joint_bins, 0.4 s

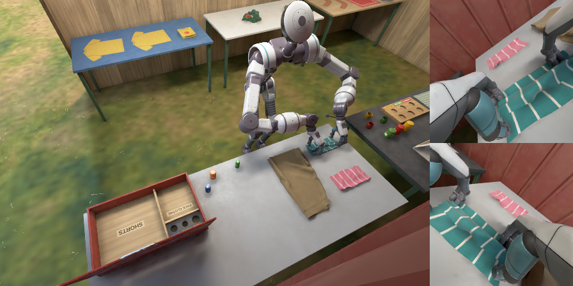R joints 84 35 -86 116 27 -77 74, 641 8 23, 0 0 -100, 98 17 0, 54, tips 21 21 153, 30 95 155, 5 95 155. L joints 61 56 -58 121 29 -70 59, 642 220 23, 0 0 -100, -100 4 0, 55, tips 22 -20 153, 30 -96 155, 6 -96 154. Torso joints 469. Base. Camera 1280 -1078 1369, -57 25 -78, 39 92 0

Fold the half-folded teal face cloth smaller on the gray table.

129 128 130 130 130 126 127 120 128 128 128 128 128 128 128 128 128 130 129 130 130 131 125 127 121 128 128 128 128 128 128 128 128 128 128 128 128 128
